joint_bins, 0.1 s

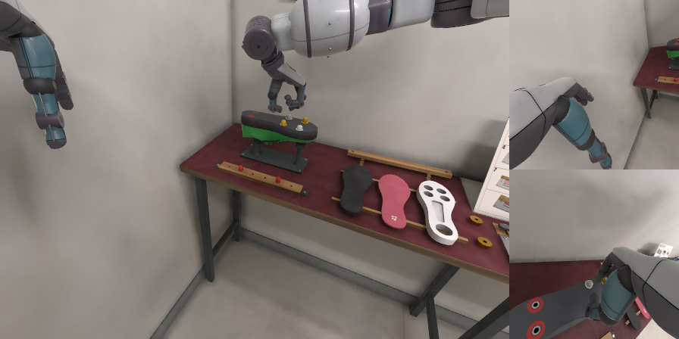R joints 95 40 -101 91 67 -108 149, 699 -298 186, -1 0 -100, -14 -99 0, 13, tips 24 34 133, 26 82 135, 9 54 93. L joints 34 31 -3 136 32 -115 26, 537 269 336, 0 0 -100, -100 0 0, 119, tips 21 13 152, 30 -130 154, 6 -130 154. Torso joints 553. Base. Camera 86 195 497, 69 -43 -58, -50 -86 4

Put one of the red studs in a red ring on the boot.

129 126 124 138 118 136 112 28 128 128 128 128 128 128 128 128 128 127 128 127 128 127 128 128 255 128 128 128 128 128 128 128 128 128 129 128 128 128
